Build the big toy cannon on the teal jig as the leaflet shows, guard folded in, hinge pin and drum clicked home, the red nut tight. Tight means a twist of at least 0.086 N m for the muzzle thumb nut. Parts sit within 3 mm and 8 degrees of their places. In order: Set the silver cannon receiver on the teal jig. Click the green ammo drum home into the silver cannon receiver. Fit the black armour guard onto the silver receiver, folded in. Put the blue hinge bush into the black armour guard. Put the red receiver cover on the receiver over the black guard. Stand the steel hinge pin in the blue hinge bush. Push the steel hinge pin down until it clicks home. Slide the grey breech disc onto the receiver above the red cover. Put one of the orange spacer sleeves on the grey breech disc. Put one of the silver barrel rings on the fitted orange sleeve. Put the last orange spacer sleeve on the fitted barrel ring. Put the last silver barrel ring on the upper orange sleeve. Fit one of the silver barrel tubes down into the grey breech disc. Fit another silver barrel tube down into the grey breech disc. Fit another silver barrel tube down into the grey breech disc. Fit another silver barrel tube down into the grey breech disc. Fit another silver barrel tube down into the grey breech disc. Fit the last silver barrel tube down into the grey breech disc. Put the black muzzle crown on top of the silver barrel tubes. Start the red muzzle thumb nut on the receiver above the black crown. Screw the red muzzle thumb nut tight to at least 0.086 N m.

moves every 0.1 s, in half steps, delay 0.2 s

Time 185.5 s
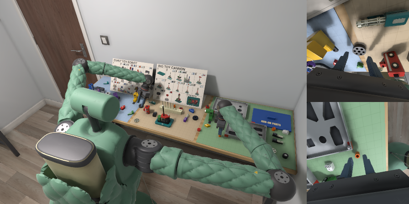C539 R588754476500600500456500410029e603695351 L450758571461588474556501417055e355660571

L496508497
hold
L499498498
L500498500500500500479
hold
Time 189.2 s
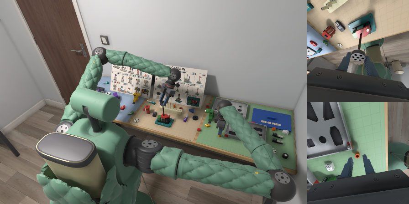C539 R588754476500600500456500410029e604696351 L496719520457588480544501410041e400637556

L496504497
L496506497501500497500
L497508499
L497508499
L497510499
L497510499
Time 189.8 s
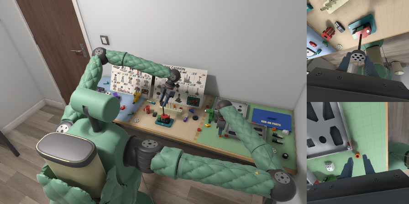C539 R588754476500600500456500410029e604696351 L496720520458589480544501410041e400638557

L497508499
L497508499e515508499
L496508497
hold
hold
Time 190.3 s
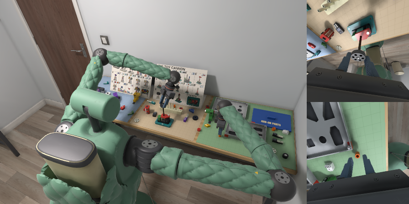C539 R588754476500600500456500410029e604696351 L496724520458589480544500410041e400639557

hold
L497512499
L497530499
L497546499
L500552500e525534510
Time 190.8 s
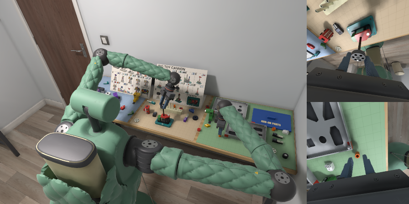C539 R588754476500600500456500410029e604696351 L496727520458589480544501410041e400640558

L499554498e524532508
L497548499500500500500e522532507
L497540499e519530506
L497528499
L497518499
